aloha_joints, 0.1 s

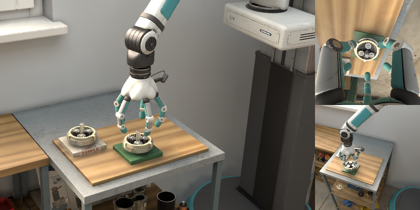R joints -17 55 81 0 43 -34, 654 186 115, 0 0 -100, 62 78 0, 93, tips 0 -55 147, 52 -17 146, 32 44 147, -32 44 147, -52 -17 146. Torso joints 777. Camera 1293 1396 812, -45 -78 -42, -87 48 4
[-0.301, 0.961, 1.420, 0.002, 0.754, -0.596, 0.59, 0.000, -0.055, 0.147, 0.052, -0.017, 0.146, 0.032, 0.044, 0.147, -0.032, 0.044, 0.147, -0.052, -0.017, 0.146, 0.777]

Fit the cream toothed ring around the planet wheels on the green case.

[-0.301, 0.883, 1.441, 0.002, 0.815, -0.597, 0.59, 0.000, -0.055, 0.147, 0.052, -0.017, 0.147, 0.032, 0.044, 0.147, -0.032, 0.044, 0.147, -0.053, -0.017, 0.146, 0.777]
